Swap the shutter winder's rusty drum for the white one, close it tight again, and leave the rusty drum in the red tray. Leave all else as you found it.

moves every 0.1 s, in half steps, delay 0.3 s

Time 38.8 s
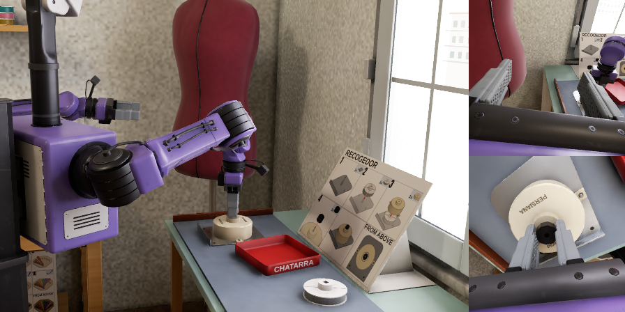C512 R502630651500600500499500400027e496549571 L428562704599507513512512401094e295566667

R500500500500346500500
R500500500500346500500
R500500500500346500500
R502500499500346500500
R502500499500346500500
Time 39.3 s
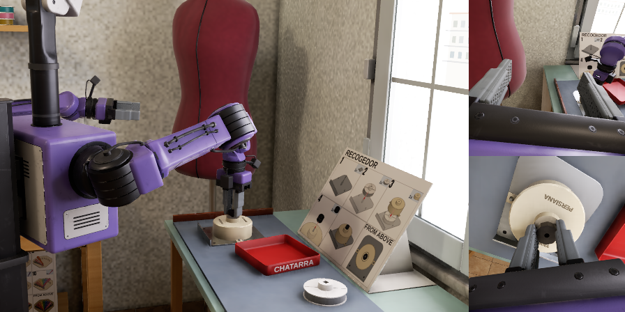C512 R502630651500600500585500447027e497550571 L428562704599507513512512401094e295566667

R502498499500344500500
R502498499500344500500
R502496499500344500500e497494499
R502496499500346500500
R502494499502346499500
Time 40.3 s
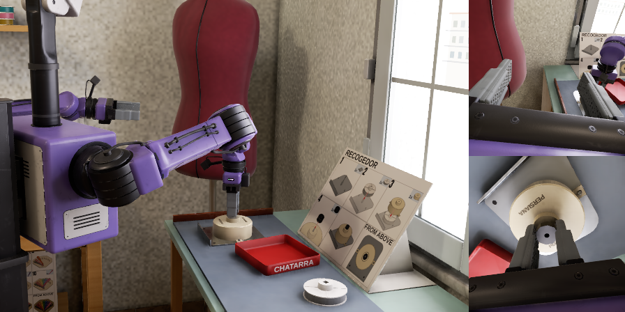C512 R502630651500600500508500600027e497551571 L428562704599507513512512401094e295566667

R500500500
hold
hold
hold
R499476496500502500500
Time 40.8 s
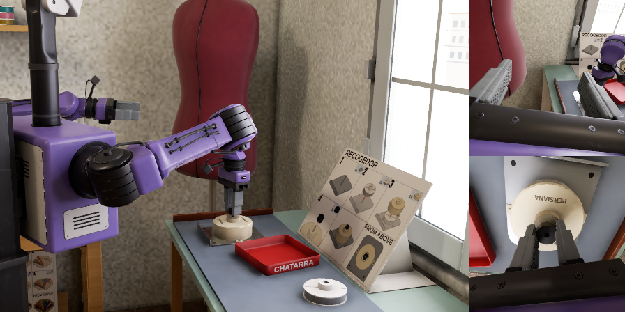C512 R502629651500600500444500583027e497551570 L428562704599507513512512401094e295566667

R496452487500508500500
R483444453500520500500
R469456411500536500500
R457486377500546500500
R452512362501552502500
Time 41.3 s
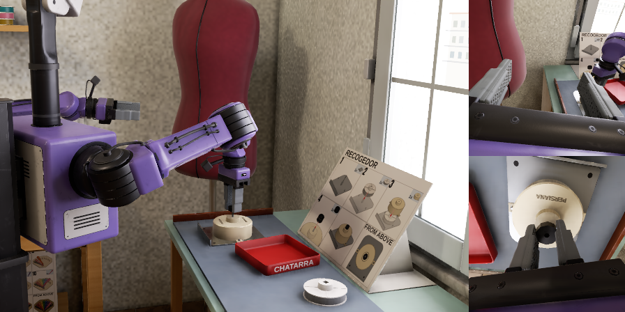C512 R502625650500600500445500583027e497550570 L428562704599507513512512401094e295566667

R452542364499552503500
R457564377499552503500
R464582402496548501500e519518441
R474590431498542501500e515524468
R483586459498530501500
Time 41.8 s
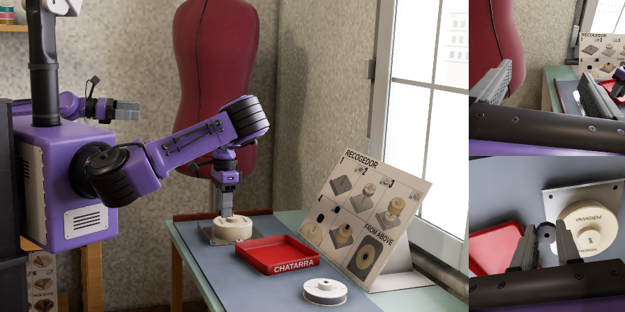C512 R495625628500600501472499596027e503543550 L428562703599507513512512401094e295566667

R491578480
R496562493500508500500
R499544498
R500526500
R499514498500500500513
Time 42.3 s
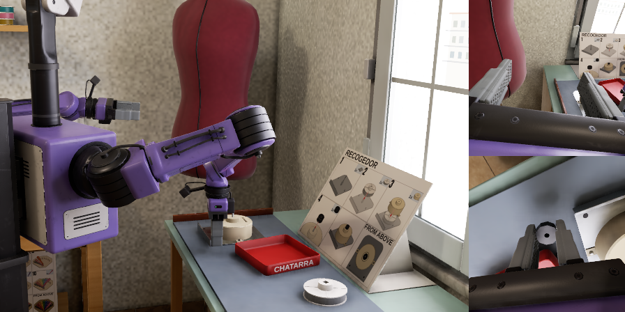C512 R490641617500600499494501600027e506548544 L428562704599507513512512401094e295566667

hold
hold
R500500500
hold
hold
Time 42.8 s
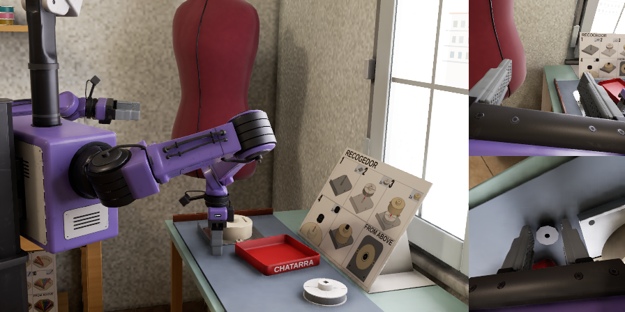C512 R490645617500600499495501600040e507550545 L428562704599507513512512401094e295566667

R500478500500500500518
R500454500502504499500
R501426504504524499500
R503414510508548498500
R510414526511576496500
R515424541516596497500
R520438557516610499500
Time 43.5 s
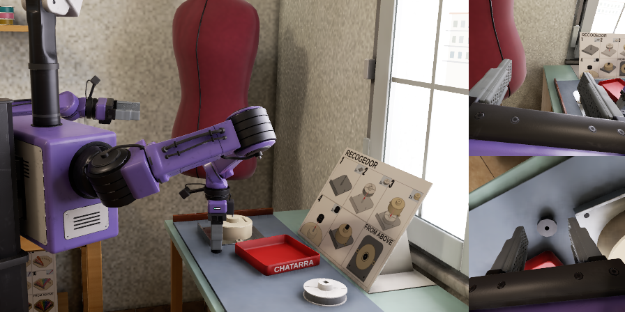C512 R490639617500600501500499600058e506548543 L428562704599507513512512401094e295566667

R523450566520616502500
R526460574522618503500
R527470577525618505500
R528478581525618507500
R531484583526618510500
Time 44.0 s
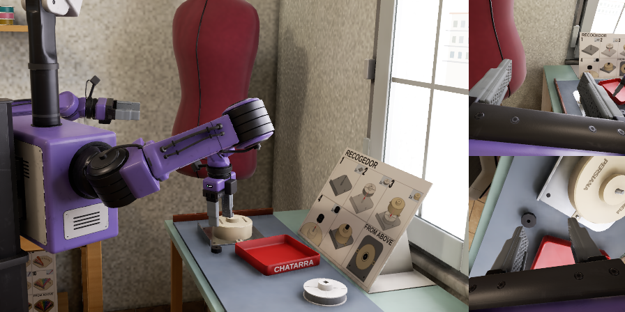C512 R494625626505599509561490579058e505544542 L428562704599507513512512401094e295566667

R531490584530616514500
R529498583530614516500
R527508577530608516500
R523516566526596515500
R517522547521576512500
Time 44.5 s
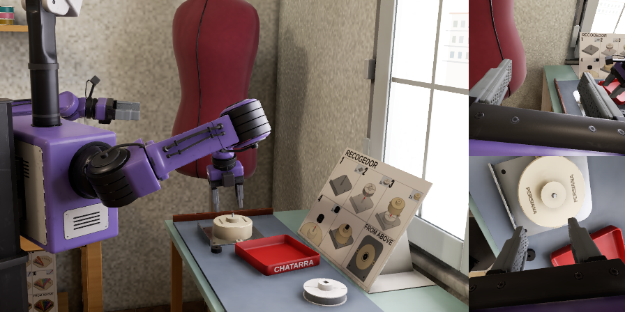C512 R499621641510598519599487511058e504545550 L428562704599507513512512401094e295566667

R512520530518554509500
R505516515513532506500
hold
R501504502503506501500
hold
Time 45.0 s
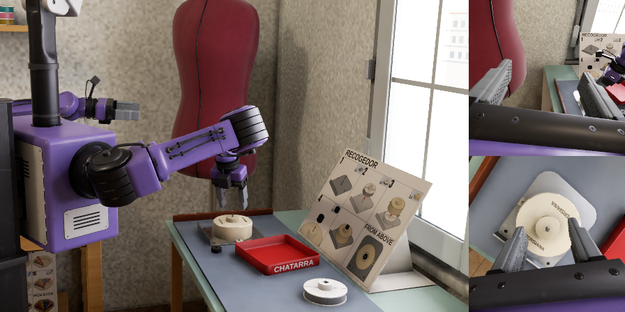C512 R503624652515595527590498456058e503549557 L428562704599507513512512401094e295566667

hold
hold
R499514498
R499526498
R499538498
R499540498
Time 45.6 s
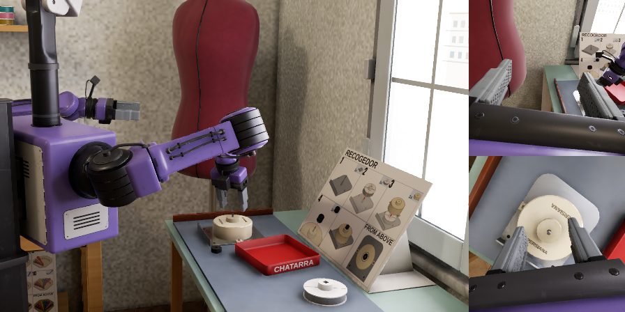C512 R503625653515595528588500452058e504550557 L428562704599507513512512401094e295566667

R499534498
R499526498
R500516500
hold
hold
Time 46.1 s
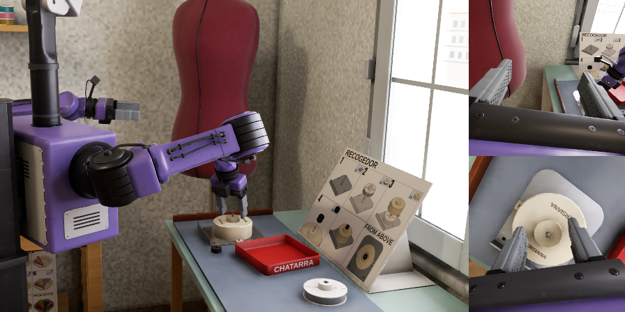C512 R503631652515595528588500452058e504553558 L428562704599507513512512401094e295566667

R502500499500500500460
R500500500500500500460
R500498500500500500460
R500500500500500500490
R500500500500500500490
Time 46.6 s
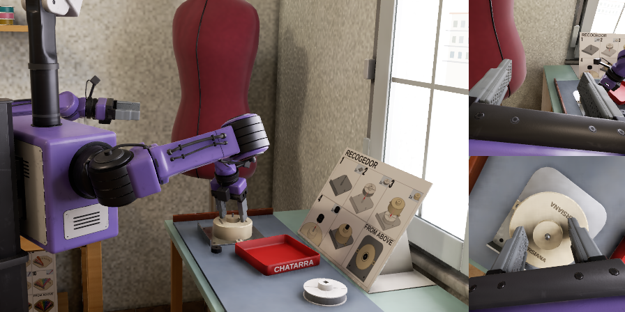C512 R503633652515595528588500452056e504554558 L428562704599507513512512401094e295566667

R500500500500500500490
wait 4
R500474500
R500446500
R500406500
R501382491500502500500
R507386458498510501500
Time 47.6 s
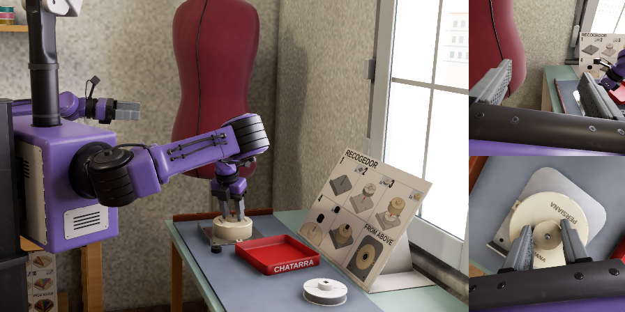C512 R503632652515595528588500452039e504554558 L428562704599507513512512401094e295566667

R516408419499520503500
R525440381497528503500
R531466360497532503500
R531484349496534501500
R533494347496536501500
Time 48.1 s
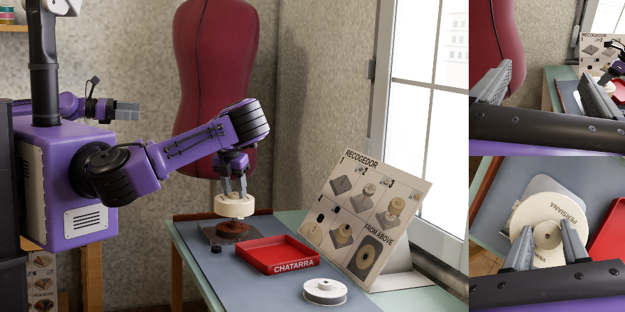C512 R504613646517595527585500447039e504545551 L428562704599507513512512401094e295566667

R531500347496536501500
R532504345498536501500
R532508345498536501500
R532512345498536501500
R530518345498536501500
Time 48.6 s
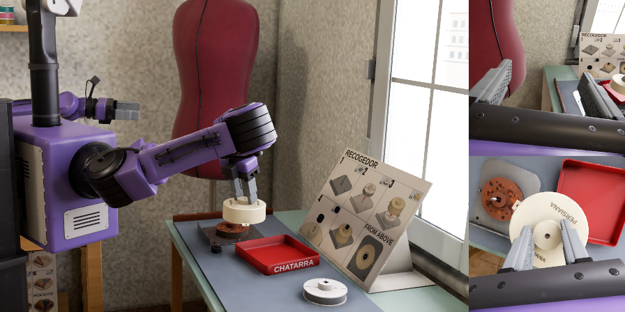C512 R511610618521595522571500429039e505543526 L428562704599507513512512401094e295566667

R531522347498536501500
R530528350497534499500
R528534352497534499500
R526544359499534498500
R524554371499534498500e410650424
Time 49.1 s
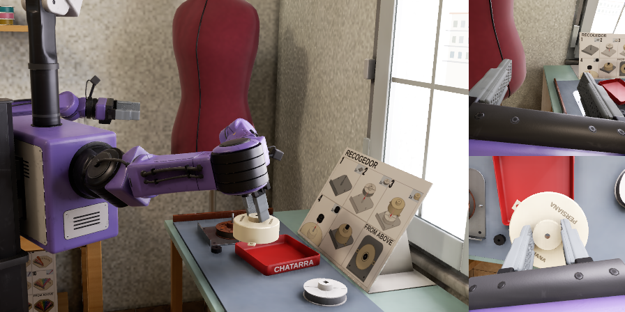C512 R517612588526595517553501415039e499556498 L428562704599507513512512401094e295567667

R519568395499530498500
R514578424497524499500
R509580455497516499500
R505574477
R501558491
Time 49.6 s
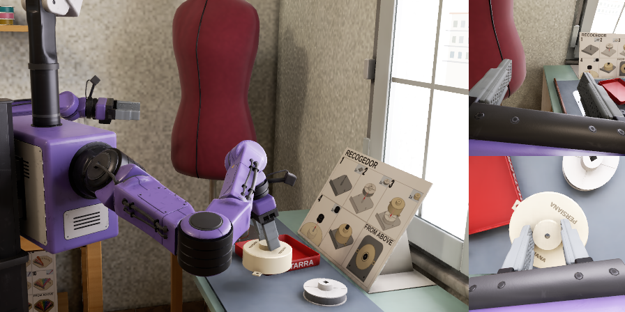C512 R522621564530595512534501406039e485585479 L428562703599507513512512401094e295566667

R501542496
R499526498
R499514498500500500513
hold
R500502500
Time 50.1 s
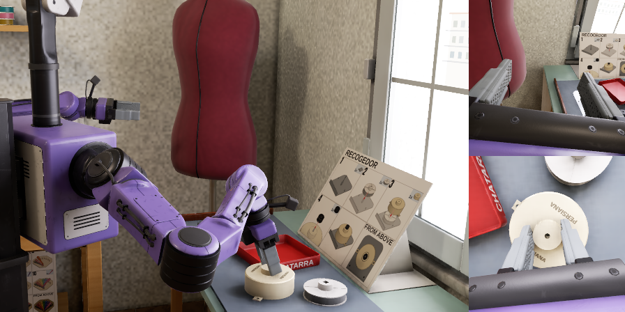C512 R523633560530595509529500404039e478591476 L428562704599507513512512401094e295566667

hold
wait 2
R499474503500498500503
R497452509500496500500
R491432545500486500500
R481432584501478502500
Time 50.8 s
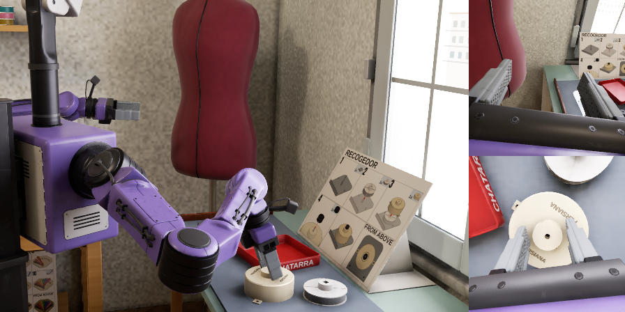C512 R523635560531595509529500404052e478591476 L428562704599507513512512401094e295566667

R475440619499470503500
R471454638499466503500
R471468644499466503500
R468476649501466502500
R465484652503466501500
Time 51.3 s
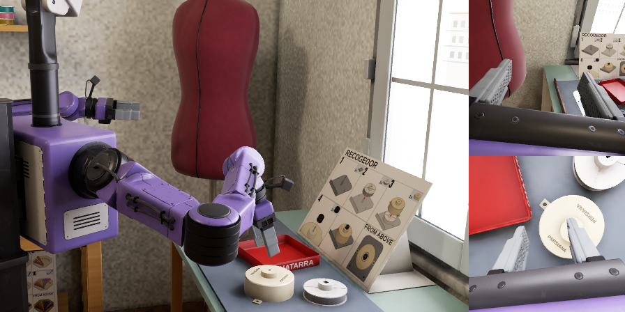C512 R520623572529595512540500408055e488581481 L428562703599507513512512401094e295566667

R464488656504464501500
R463494659504464501500
R463496659504462501500
R463500659504464501500
R462504657504462501500
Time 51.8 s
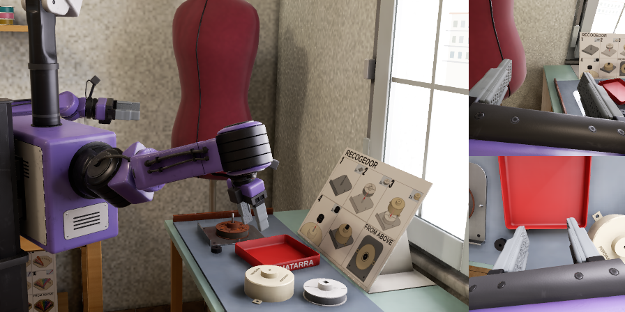C512 R515619600526595517560499420055e501549506 L428562704599507513512512401094e295566667

R462508657504464501500
R463512655506464500500
R467518645506466498500
R471524631506468498500
R478530602506474498500
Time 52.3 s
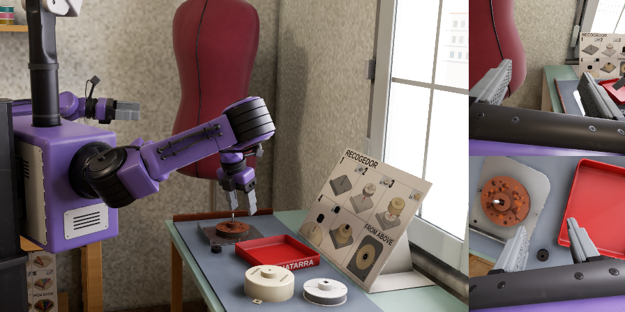C512 R508619630520595524577499436055e505542534 L428562704599507513512512401094e295566667

R485530570504482499500
R493524538
hold
R500506506502498499500
hold
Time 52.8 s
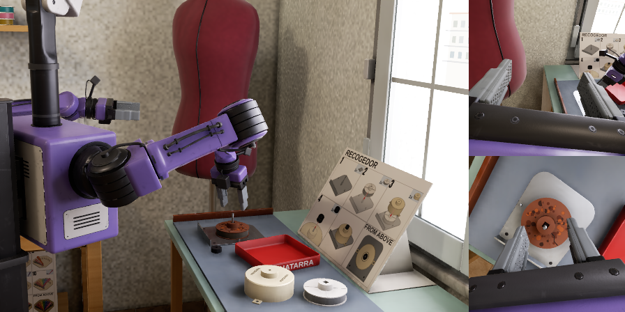C512 R503624652517594529587500451055e503546556 L428562704599507513512512401094e295566667

hold
hold
R500522500
R499542498
R499560498
R500564500
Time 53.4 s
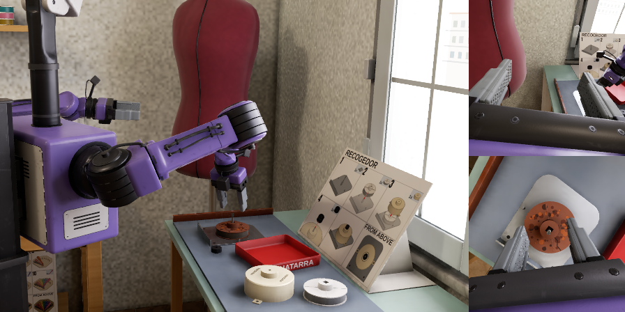C512 R503625653517594530588500452055e503547557 L428562704599507513512512401094e295566667

R502554499
R500542500
R500524500
hold
R500504500
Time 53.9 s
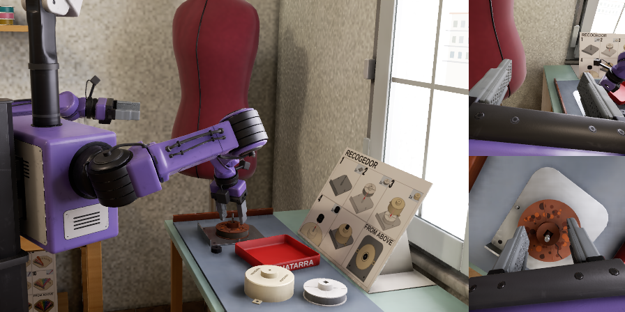C512 R503636652516594530588500452055e503551559 L428562704599507513512512401094e295566667

R500502500500500500460
R499500498500500500460
R499500498500500500460
R499500498500500500490
R500500500500500500490
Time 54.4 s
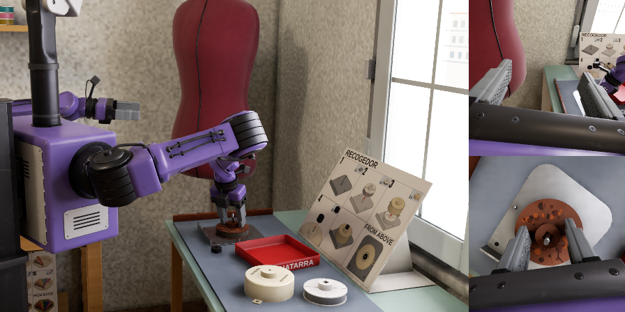C512 R503638652517594530588500452036e503553560 L428562704599507513512512401094e295566667

R500500500500500500490
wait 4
R500474500
R500446500
R500402500
R502376493
R517374469500508500500
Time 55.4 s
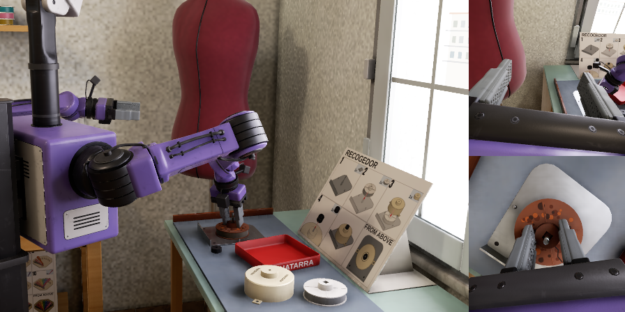C512 R503637652516594530588500452034e503553559 L428562704599507513512512401094e295566667

R537392440500516500500
R561428407498524501500
R576460383498528501500
R582490371498530501500
R586510368498530501500
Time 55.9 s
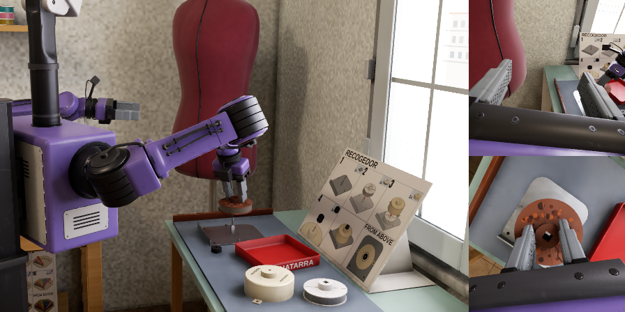C512 R506616648518594529585500448034e503544552 L428562704599507513512512401094e295566667

R584528368500530500500
R581542371500530500500
R572560384500528500500
R561570403498526501500
R541570432498522501500
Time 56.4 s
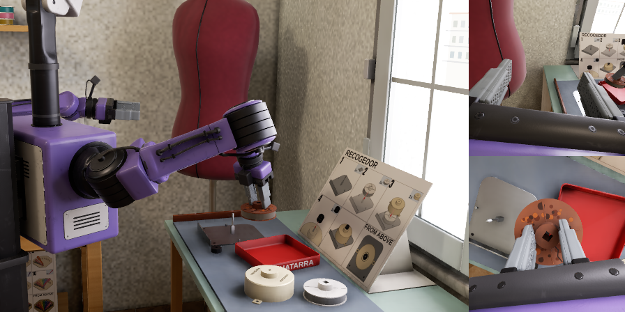C512 R523616621523594525573500431034e505544526 L428562704599507513512512401094e295567667

R525560459500516500500
R511538482500510500500
R504520492
hold
hold
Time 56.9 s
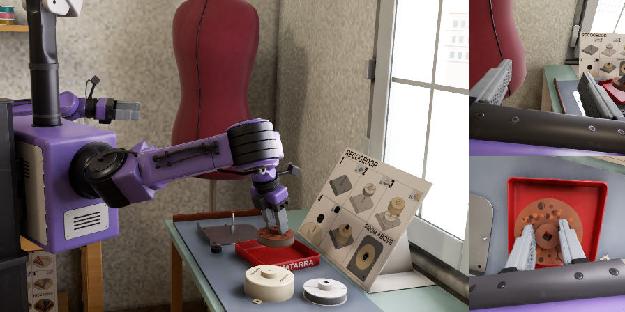C512 R531627609526594522563500422034e506550518 L428562704599507513512512401094e295566667

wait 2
R501514497
R505528496
R505542496
R504544499
R500538500
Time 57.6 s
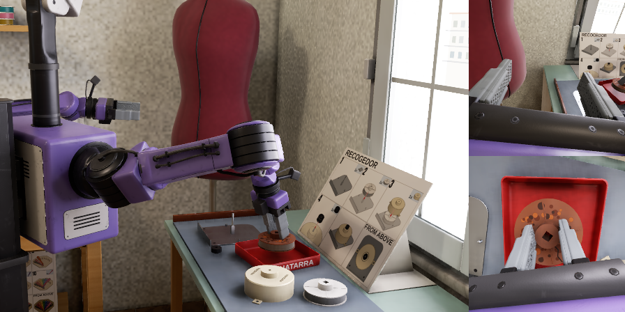C512 R532629608526594521562500422034e506551517 L428562704599507513512512401094e295566667

R500528500
hold
R499508498500500500514
hold
hold
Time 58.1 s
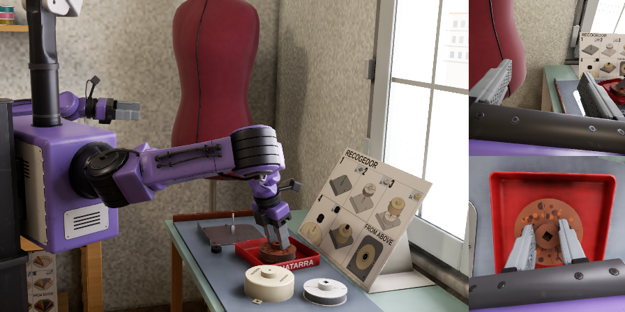C512 R532637608526594521562500422034e507553519 L428562704599507513512512401094e295566667

R500502500
hold
hold
hold
R499476498500502500506
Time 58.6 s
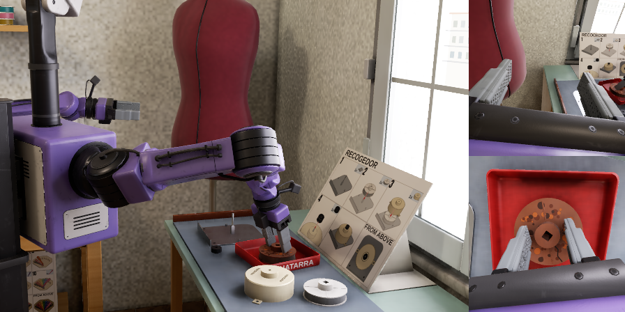C512 R532638608526594521562500422048e507554519 L428562704599507513512512401094e295566667

R502450493500504500500
R515430462500512500500
R531426425500522500500
R546440389498530501500
R555458369498534501500
R558474360498536501500
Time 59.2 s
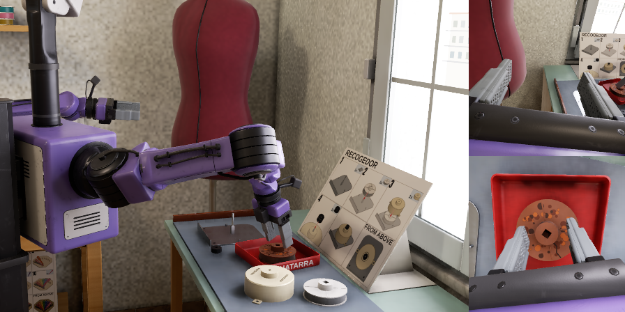C512 R533633607527594521561500421054e506552517 L428562704599507513512512401094e295566667

R559488357498536501500
R559500355498536501500
R559510355500536500500
R555522363500536500500
R549532377500532500500
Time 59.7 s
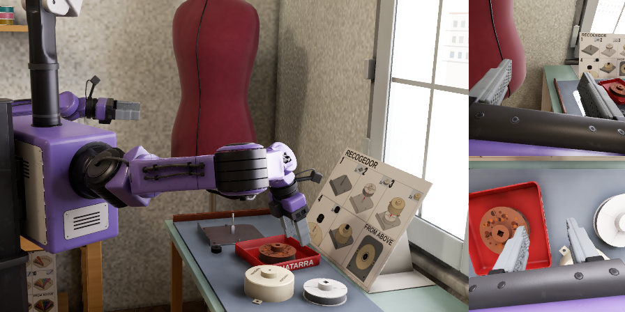C512 R542624583530594515543500410054e499559497 L428562704599507513512512401094e295567667

R536538409497526499500
R524538438497520499500
R512528467
hold
hold
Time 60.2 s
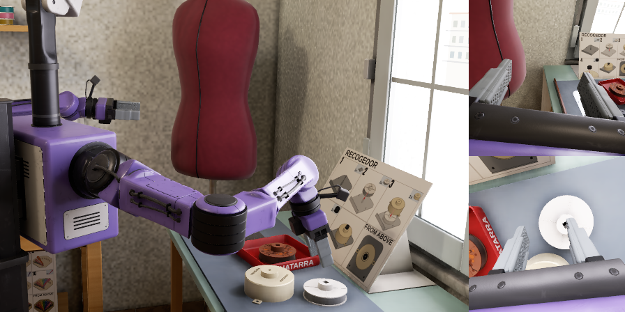C512 R553627559533594509523501403054e490579483 L428562703599507513512512401094e295566667

hold
R499502498
hold
hold
R501506497500506500500
R502512493500512500500
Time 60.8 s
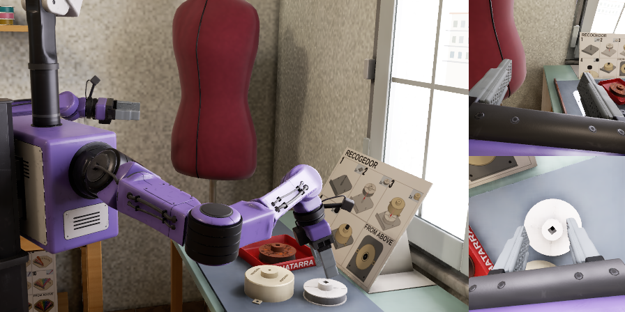C512 R554631554534594506517500402054e488582482 L428562704599507513512512401094e295566667

R503518491500520500500
R503522491500522500500
R502528493500518500500
R501532496500512500500
R502530499
R500526500
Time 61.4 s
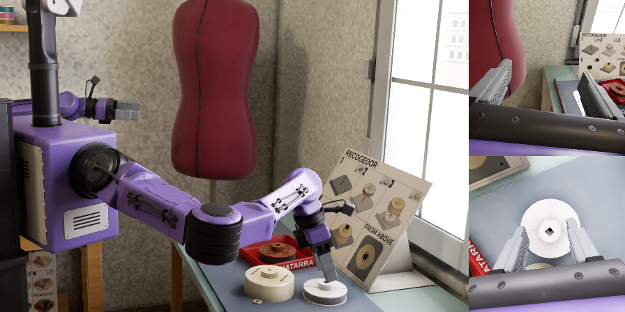C512 R554633553534594504509500400054e488581482 L428562704599507513512512401094e295566667

hold
hold
hold
R500500500500500500460
R500500500500500500460
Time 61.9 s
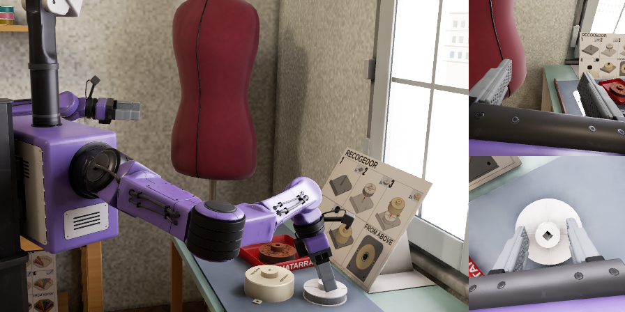C512 R555638553534594502504500400054e489581483 L428562704599507513512512401094e295566667

R500500500500500500460
R500500500500500500490
R500500500500500500490
R500500500500500500490
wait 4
R500476500
R497450505500496500500
R487416525499486503500
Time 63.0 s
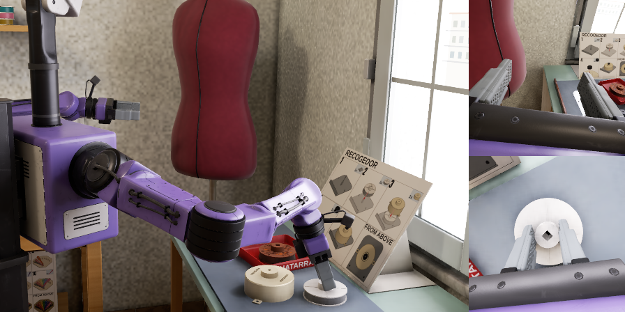C512 R555639553534594502504500400034e489581483 L428562704599507513512512401094e295566667

R472398551497474503500
R457400583497464505500
R446412606497460505500
R436430621497458505500
R430444629499456504500
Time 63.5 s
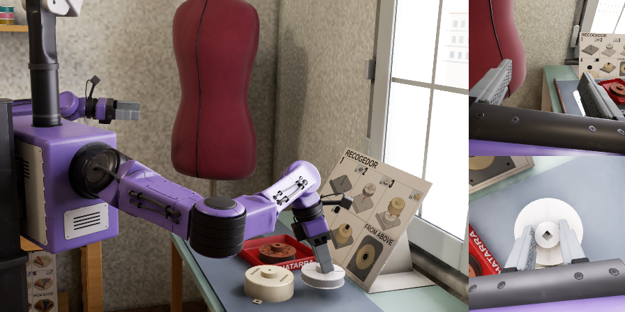C512 R552627557533594504512500401034e490579483 L428562703599507513512512401094e295566667

R427456633499456504500
R426464637501456504500e534412586
R427470639501456504500
R426476641503456503500
R426482641503456503500
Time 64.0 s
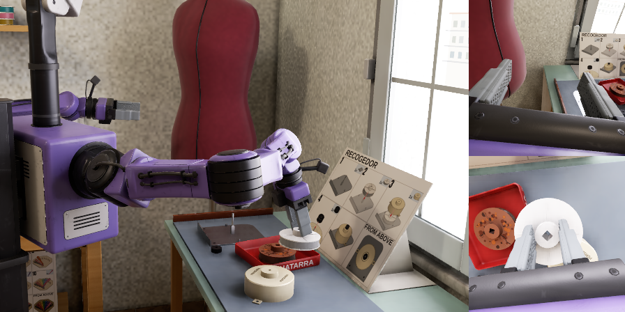C512 R541615580528595510539499408034e497560493 L428562704599507513512512401094e295566667

R424486642503456501500
R423490640503456501500
R424494642504458501500
R424498642504458501500
R426504641506456498500
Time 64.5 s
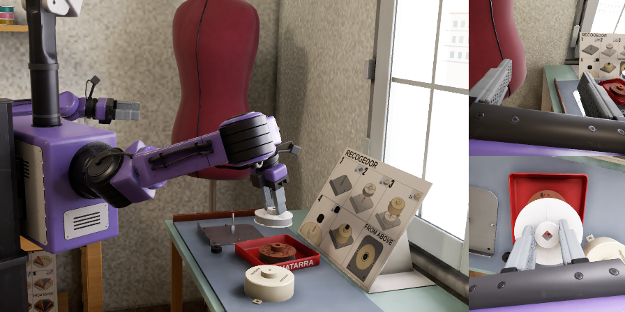C512 R527611606523596518563499422034e503546512 L428562704599507513512512401094e295566667

R426510641506456498500
R427518639508456498500
R430528629508460498500
R438536614508464498500
R455540584505470496500
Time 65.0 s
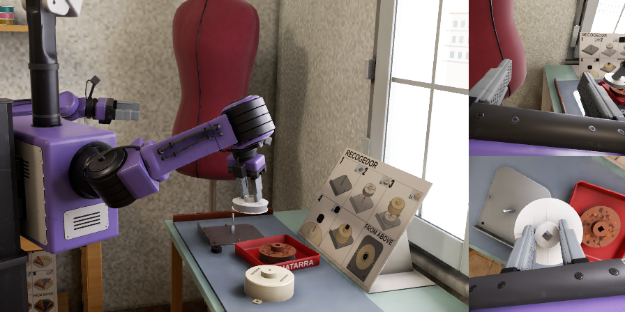C512 R513611633517595525582500443034e504541535 L428562704599507513512512401094e295566667

R472540555503478497500
R486528528
R494516513502494499500
hold
R500500500
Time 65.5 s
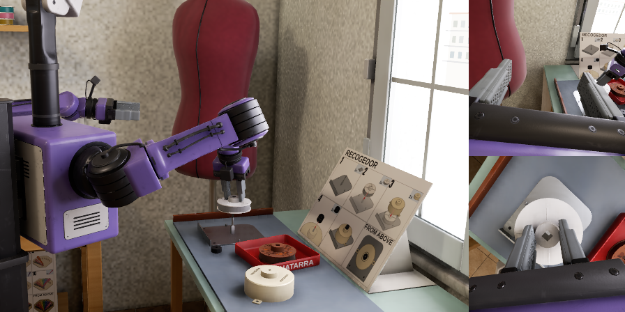C512 R503618651513594531593500462034e503545553 L428562704599507513512512401094e295566667

hold
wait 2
R502506499502502499500
R501514497
R499526498
R499536498501502502500
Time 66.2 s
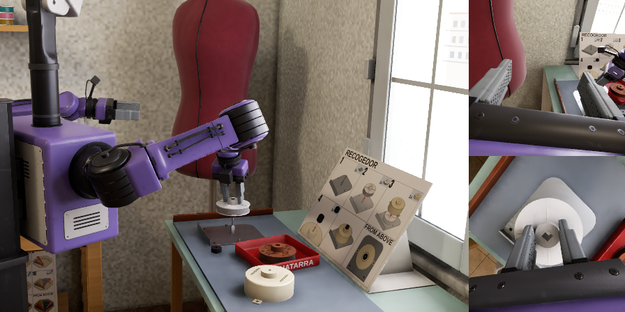C512 R503620652512594531593500464034e503546554 L428562704599507513512512401094e295566667

R500542500
R500546500
R500546500
R499548498
R499546498
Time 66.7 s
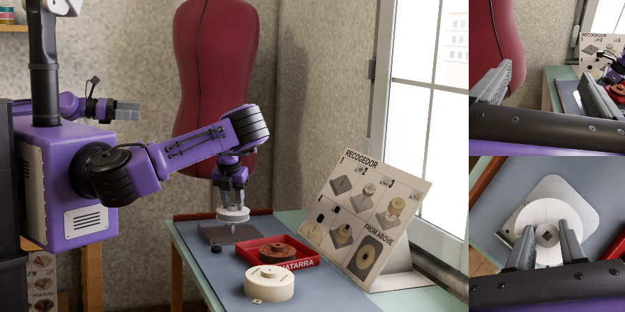C512 R503625652512594532593501462034e504548555 L428562704599507513512512401094e295566667

R499546498
R500538500
R500532500
hold
hold
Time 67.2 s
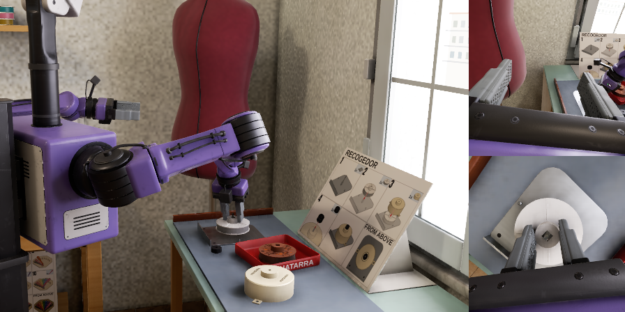C512 R503635652512594532593501462034e504552556 L428562704599507513512512401094e295566667

hold
hold
R500504500500500500514
hold
hold
R500500500
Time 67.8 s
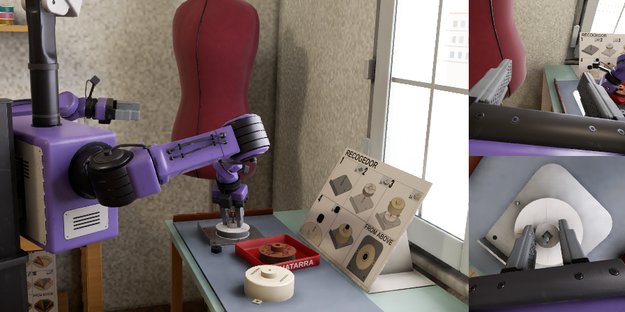C512 R503638652512594532593501462034e505554558 L428562704599507513512512401094e295566667

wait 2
R499476498500500500510
R499452498
R502418487500504500500
R507400468498510501500
R515410434499520503500
